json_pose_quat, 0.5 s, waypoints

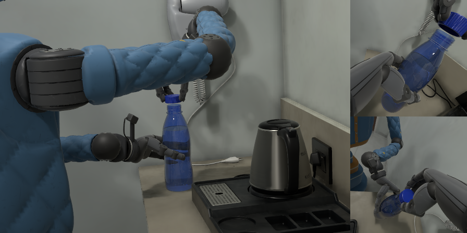R 569 -90 257, 0 0 -100, -22 97 0, 34, tips 16 22 123, 26 72 125, 6 74 124, -14 67 121. L 573 -91 101, 63 -68 -38, -73 -68 0, 68, tips 17 -4 124, 27 -87 125, 6 -89 124, -16 -89 121. Camera -579 -1041 483, 76 63 -19, 63 -78 -7
{"right": {"position": [0.569, -0.090, 0.257], "rotation": [0.000, -0.113, 0.994, 0.002], "gripper": 0.034, "thumb": [0.016, 0.022, 0.123], "index": [0.026, 0.072, 0.125], "middle": [0.006, 0.074, 0.124], "ring": [-0.014, 0.067, 0.121]}, "left": {"position": [0.573, -0.091, 0.101], "rotation": [0.223, 0.760, -0.331, 0.512], "gripper": 0.068, "thumb": [0.017, -0.004, 0.124], "index": [0.027, -0.087, 0.125], "middle": [0.006, -0.089, 0.124], "ring": [-0.016, -0.089, 0.121]}}

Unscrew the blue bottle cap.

{"right": {"position": [0.569, -0.090, 0.260], "rotation": [0.000, -0.112, 0.994, 0.002], "gripper": 0.020, "thumb": [0.021, 0.055, 0.111], "index": [0.024, 0.052, 0.119], "middle": [0.006, 0.061, 0.120], "ring": [-0.015, 0.068, 0.121]}, "left": {"position": [0.572, -0.091, 0.101], "rotation": [0.223, 0.760, -0.333, 0.512], "gripper": 0.053, "thumb": [0.020, -0.043, 0.118], "index": [0.027, -0.067, 0.123], "middle": [0.006, -0.077, 0.123], "ring": [-0.016, -0.083, 0.121]}}
